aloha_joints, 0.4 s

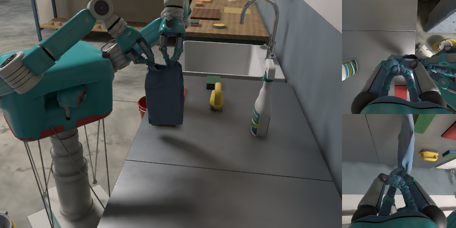R joints 120 14 -44 65 81 -85 -20, 462 171 287, 39 54 -74, -30 84 46, 0, tips 0 -3 120, 10 0 128, 0 5 124, -4 0 126. L joints 127 63 -77 73 -60 99 -45, 507 217 296, 23 -26 -94, -2 -97 26, 4, tips 0 7 124, 8 0 125, 0 -10 122, -8 0 122. Torso joints 297. Camera 1265 -362 653, -68 53 -50, 60 80 2
[2.222, 1.108, -1.348, 1.268, -1.040, 1.720, -0.777, 0.03, 0.000, 0.007, 0.124, 0.008, 0.000, 0.125, 0.000, -0.010, 0.122, -0.008, 0.000, 0.122, 2.103, 0.240, -0.770, 1.133, 1.406, -1.476, -0.352, 0.00, 0.000, -0.003, 0.120, 0.010, 0.000, 0.128, 0.000, 0.005, 0.124, -0.004, 0.000, 0.126, 0.297]

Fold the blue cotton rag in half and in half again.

[2.186, 1.076, -1.354, 1.285, -1.066, 1.662, -0.763, 0.00, 0.000, -0.027, 0.093, -0.034, 0.000, 0.075, 0.000, 0.030, 0.080, 0.033, 0.000, 0.078, 2.077, 0.258, -0.808, 1.163, 1.381, -1.502, -0.364, 0.00, 0.000, 0.024, 0.096, -0.044, 0.000, 0.071, 0.000, -0.034, 0.076, 0.042, 0.000, 0.073, 0.297]
